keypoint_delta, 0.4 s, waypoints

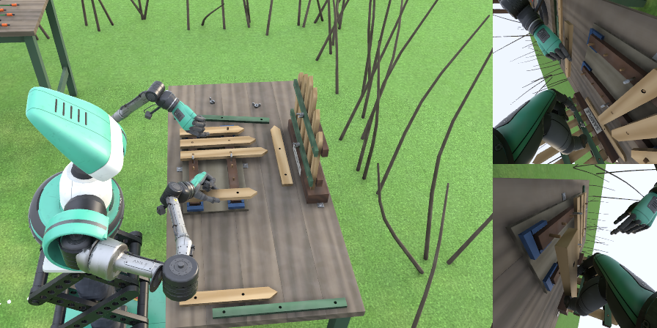R -77 1296 1156, 79 61 9, -11 -1 99, 23, tips 14 20 124, 16 71 125, 6 45 63, -10 42 56, -22 42 51. L -131 1203 1407, 73 57 38, -34 -18 92, 33, tips 15 -14 124, 15 -80 125, 6 -43 74, -10 -40 66, -21 -39 60. Base. Camera 1405, 2 70 71, 100 -2 0

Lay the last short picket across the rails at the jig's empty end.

R485521558499499518502499487t501516497i502484496m500500500r500500500l500500500 L500500500499498503502500495t499500500i500500500m500500500r500500500l500500500 B500500500
